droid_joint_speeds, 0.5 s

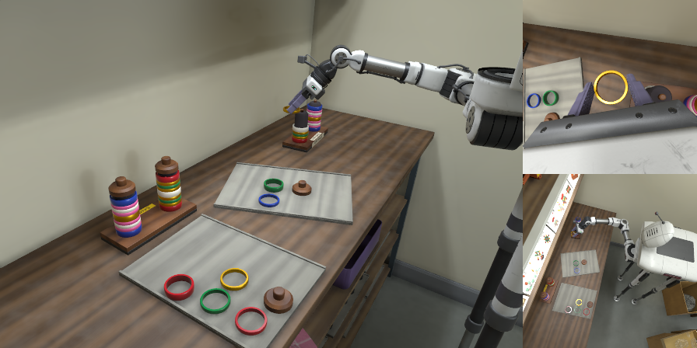R joints 75 88 -81 98 -89 60 -2, 837 -167 181, 57 28 -77, 43 -90 -1, 59. Torso joints 647. Base. Camera 241 943 588, 48 -74 -47, -83 -55 3

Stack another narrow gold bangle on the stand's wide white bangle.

[0.03, -0.05, 0.06, -0.42, 0.19, 0.10, -0.51, 0.51, 0.000, 0.000, 0.000, 0.000]
